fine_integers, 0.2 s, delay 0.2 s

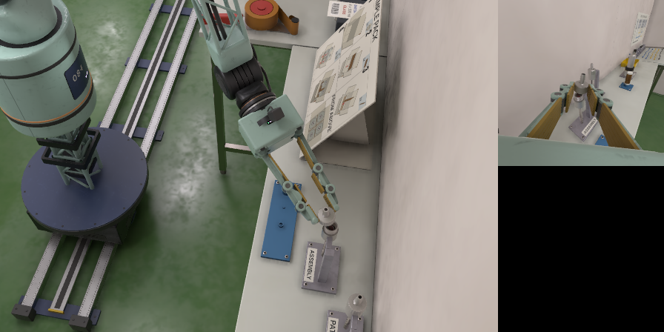R 894 -456 209, 64 -69 -33, -76 -61 -21, 35. Camera 850 -1036 1172, -10 56 -82, 98 18 0
89388,-45560,20852,20058,-11478,15734,3532

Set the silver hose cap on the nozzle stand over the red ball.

90746,-45717,19720,20373,-8361,15317,2444
